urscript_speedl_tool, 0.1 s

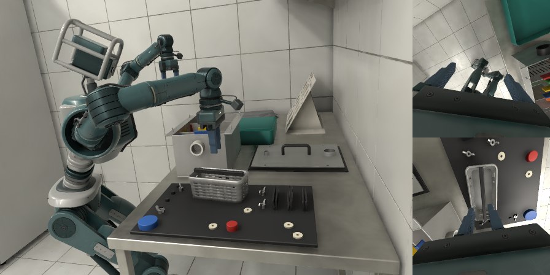R -2 295 916, 0 100 1, -29 1 -96, 30. L -191 161 1574, 0 100 0, 59 0 -81, 110. Base. Camera 464, -3 27 96, 99 10 0

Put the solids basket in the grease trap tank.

speedl(in_tool([0.004, 0.014, 0.047, 0.05, 0.06, 0.31]), a=5) # right
rq_move(185) # right
speedl(in_tool([0.000, 0.000, 0.000, 0.00, 0.00, 0.00]), a=5) # left
rq_move(0) # left
set_base([0.000, 0.000, 0.00])
